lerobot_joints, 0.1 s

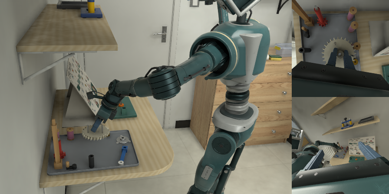R joints 47 48 20 110 -55 88 -7, 354 -270 573, 27 96 -7, 95 -28 -12, 110. L joints 37 88 -63 112 -130 53 69, 414 485 101, 41 23 -88, 48 -88 0, 21. Torso joints 498. Base. Camera -305 1224 729, 49 -76 -43, -83 -56 4
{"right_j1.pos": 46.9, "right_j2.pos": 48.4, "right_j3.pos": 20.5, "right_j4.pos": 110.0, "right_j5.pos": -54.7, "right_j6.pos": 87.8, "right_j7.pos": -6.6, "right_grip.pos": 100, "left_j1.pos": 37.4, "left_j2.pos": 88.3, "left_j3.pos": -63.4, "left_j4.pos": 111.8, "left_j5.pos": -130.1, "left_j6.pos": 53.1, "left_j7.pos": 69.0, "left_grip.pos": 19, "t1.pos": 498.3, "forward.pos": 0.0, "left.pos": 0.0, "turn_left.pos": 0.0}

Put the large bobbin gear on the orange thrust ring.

{"right_j1.pos": 46.8, "right_j2.pos": 48.4, "right_j3.pos": 20.6, "right_j4.pos": 110.0, "right_j5.pos": -54.6, "right_j6.pos": 87.9, "right_j7.pos": -6.6, "right_grip.pos": 100, "left_j1.pos": 40.0, "left_j2.pos": 83.7, "left_j3.pos": -60.7, "left_j4.pos": 115.0, "left_j5.pos": -130.0, "left_j6.pos": 59.3, "left_j7.pos": 65.2, "left_grip.pos": 0, "t1.pos": 498.3, "forward.pos": -0.3, "left.pos": 0.1, "turn_left.pos": 0.0}
